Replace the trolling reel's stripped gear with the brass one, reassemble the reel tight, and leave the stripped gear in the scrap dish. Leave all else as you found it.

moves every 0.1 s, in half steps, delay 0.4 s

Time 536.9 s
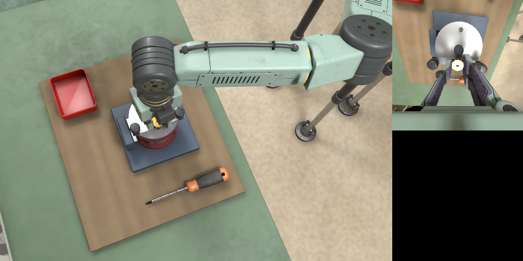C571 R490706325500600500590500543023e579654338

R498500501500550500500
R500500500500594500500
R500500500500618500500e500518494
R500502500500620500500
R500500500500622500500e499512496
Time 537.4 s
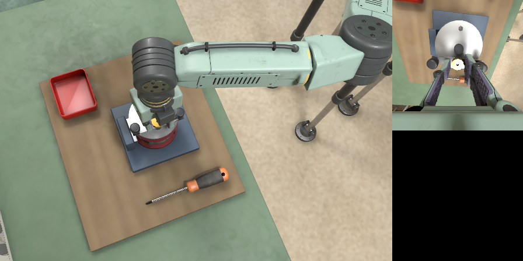C571 R490706325500600500590500543031e579654338

R500502500500624500500
R500500500500622500500e499512496
R500500500500622500500
R500500500500622500500e497512497
R500500500500622500500
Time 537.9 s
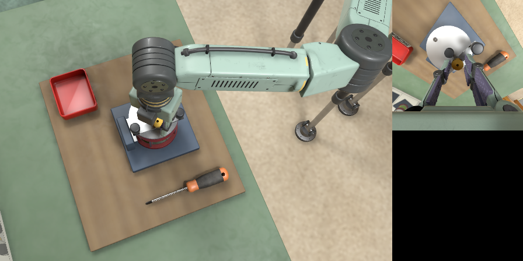C571 R490706325500600500590500456031e579659336

R500500500498622501500e499512496
R500500500500624500500
R500500500500624500500e497508499
R500502500500624500500
R500500500498620501500e499508498
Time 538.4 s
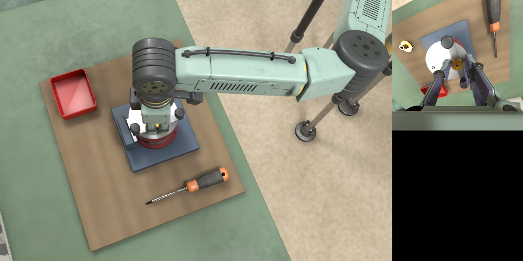C571 R490706325500600500501500400031e578663335

R501500502500624500500
R501500502500624500500e497506499
R500500500500620500500
R499500498498620501500e497506499
R500500500500616500489
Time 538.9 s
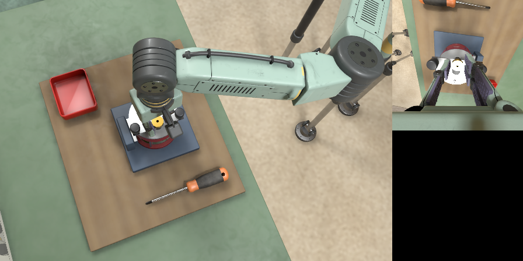C571 R490707325500600500406500465031e578666334

R500500500500574500500
R500500500500530500500
hold
hold
R500500500500498500494
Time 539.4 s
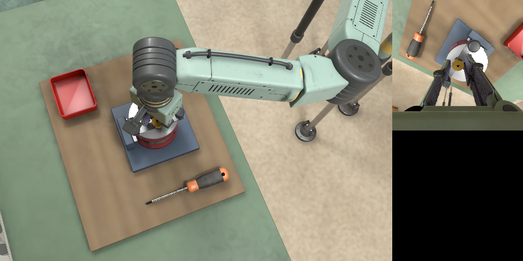C571 R490706325500600500426500567029e577668334

R500500500500490500500
R500500500500450500500e503492501
R500500500500406500500
R500500500500384500500e503488501
R500500500500376500500
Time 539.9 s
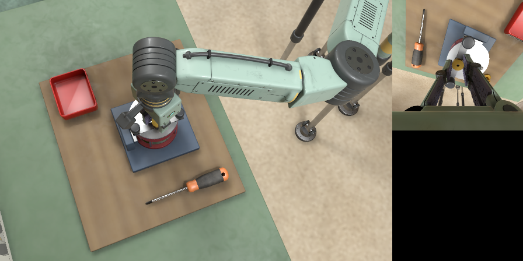C571 R490706325500600500435500576023e577669334

R500500500500378500500e501488502
R499500498500378500500
R499500498500376500500e503486503
R499500498500378500500
R499500498500376500500e503486503
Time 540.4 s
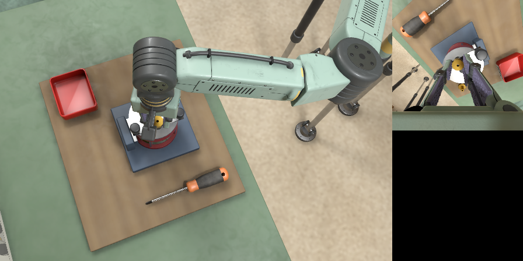C571 R490706325500600500400500507023e578667334

R499500498500376500500
R499500498500378500500e501486504
R499500498500378500500
R499500498500376500500e501484504
R499500498500378500500
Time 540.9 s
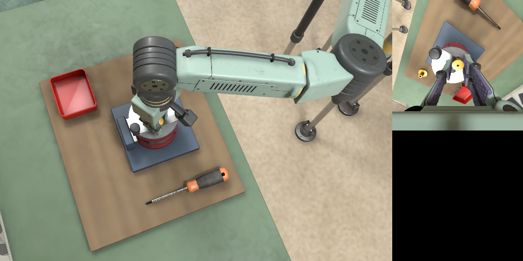C571 R490706325500600500449500414023e579664335

R499500498500376500500e502482506
R501500497500376500500
R501500497500378500500e502482506
R501498497500376500500
R501498497500378500500e502482506
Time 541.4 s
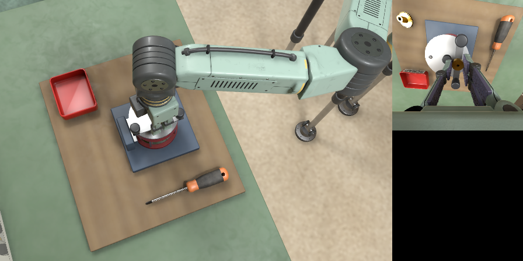C571 R490706325500600500554500416023e579660335

R501498497500386500500
R501498497500428500500
R502498499500470500500
hold
hold
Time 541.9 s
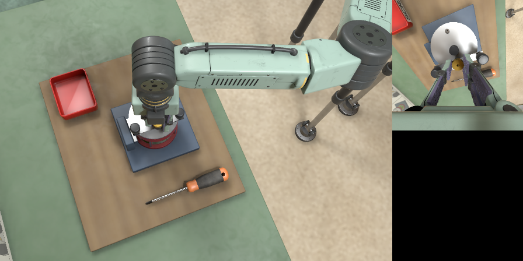C571 R490706325500600500599500512023e579656337

R502500499500500500510
R502500499500500500507
hold
R500500500
R500500500500510500500e499494503
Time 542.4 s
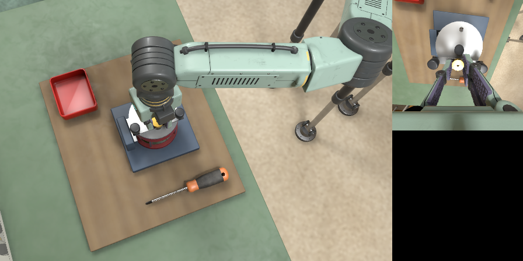C571 R490706325500600500590500543023e579655337

R500500500500550500500e500502500
R500500500500594500500
R500500500500618500500e498516494
R500500500500622500500
R500500500500622500500e498516494
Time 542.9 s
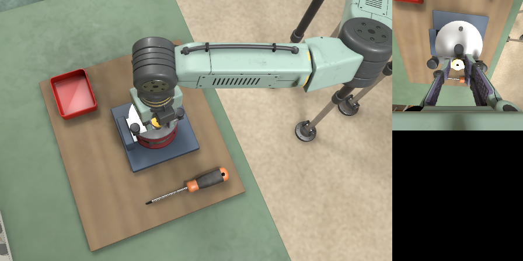C571 R490706325500600500591500541030e580655337

R500502500500624500500
R500500500500624500500e497514497
R500500500500624500500
R500500500498622501500e497510497
R498500501500624500500
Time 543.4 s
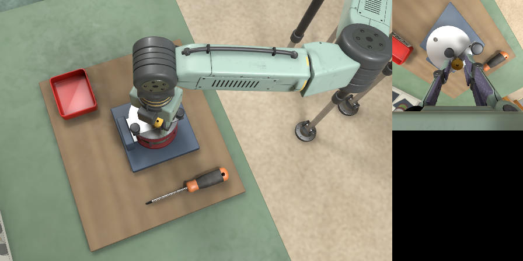C571 R490706325500600500590500457030e579659336

R500500500500624500500e499508498
R500502500500624500500
R500500500498622501500
R500500500500624500500e497510499
R500500500500622500500
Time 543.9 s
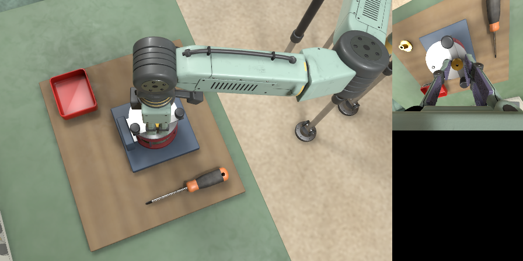C571 R490706325500600500490500400030e579663335

R500498500498624501500e497506499
R500500500498624501500
R500500500500624500500e497506499
R500502500500620500500
R500500500500614500490e500504500
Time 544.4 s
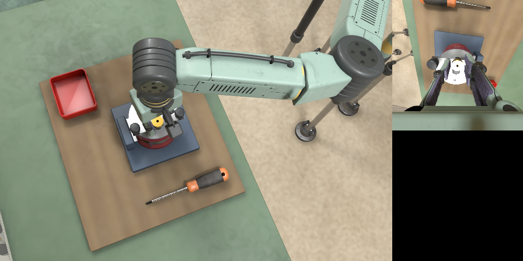C571 R490706325500600500411500455030e578666334

R501500502500574500500
hold
R500500500500504500500
R500500500500500500493
hold
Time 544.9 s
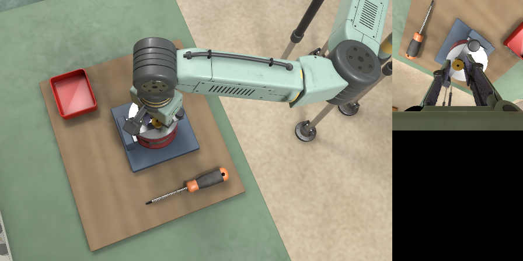C571 R490706325500600500420500560030e578668334

R500500500500492500500
R500500500500450500500
R500500500500406500500e498494501
R500500500500382500500
R500500500500378500500e501488502
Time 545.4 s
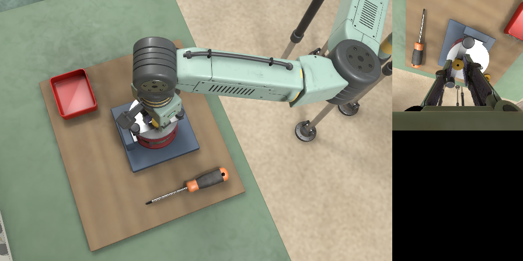C571 R490706325500600500435500576023e578668334

R499500498500376500500
R499498498500380500500e501488502
R499498498500376500500
R499498498500378500500e501486504
R499498498500376500500
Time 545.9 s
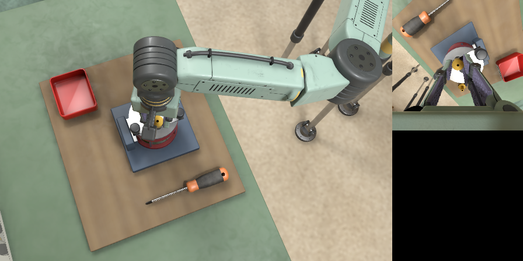C571 R490706325500600500400500507023e578667334

R499498498500376500500e501484504
R499498498500380500500
R499498498500378500500e501484504
R499498498500374500500
R501496497500378500500e502482506
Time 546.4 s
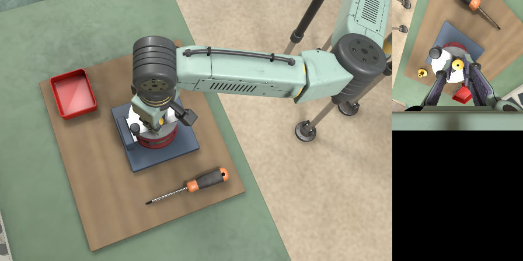C571 R490706325500600500449500414023e578664335

R501496497500376500500
R501496497500378500500e502482506
R501500497500376500500
R502500499500376500500e502480506
R500500500500376500500
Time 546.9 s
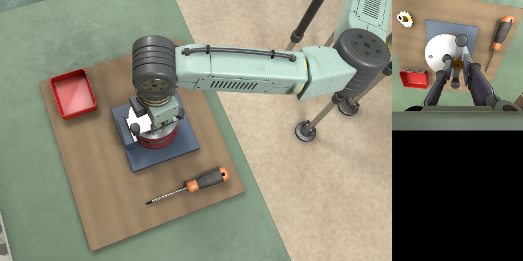C571 R490706325500600500555500416023e579660336

R502498499500388500500e502480508
R502498499500428500500
hold
R500500500
hold
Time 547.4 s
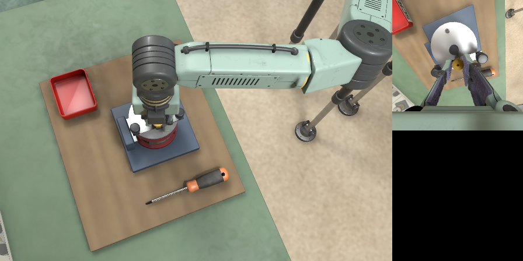C571 R490706325500600500600500501023e579656337

R500498500
R500488500
R501474502500504500500
R499464509500520500500
R493462525500538500500
R486476557500552500500e488488510
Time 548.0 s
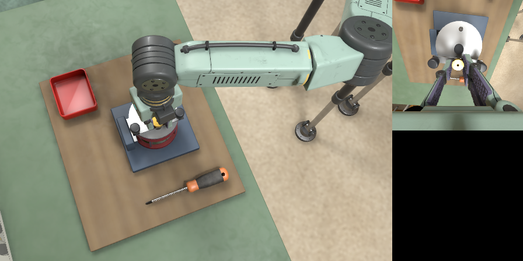C571 R490705325500600500590500543023e579655338

R479488586500558500500e485490511
R475496602500562500500e477494514
R474498605500562500500e471498515
R476502604502560499500e467506515
R476504604502560499500e466506517
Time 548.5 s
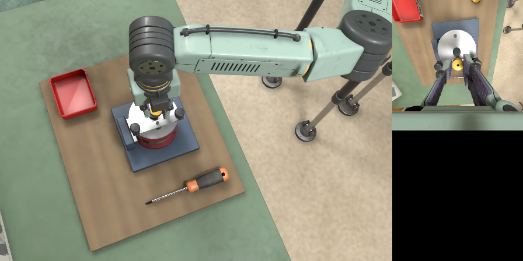C571 R489698330500600500598500520023e578652339

R477510601500562500500e462508518
R476518598500564500500e460514519
R480544584502568499500e464526511
R486570561502570499500
R494590533500566500500
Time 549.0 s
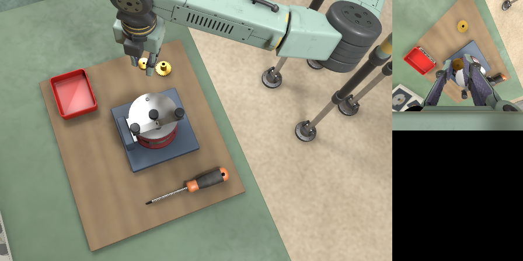C571 R483698355500600500595500470023e570652343

R497598511501558502500
R499604503500546500500e499552484
R499598498500530500500
R500574500500514500500
R500552500
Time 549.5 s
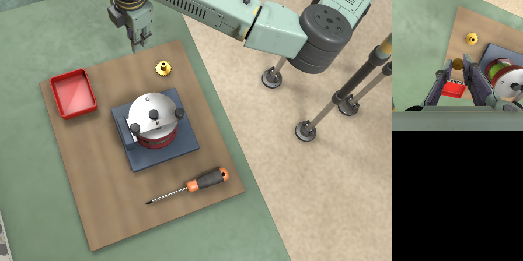C571 R478711376500600500556500417023e562660345

R500532500
R500522500
R500510500
hold
hold
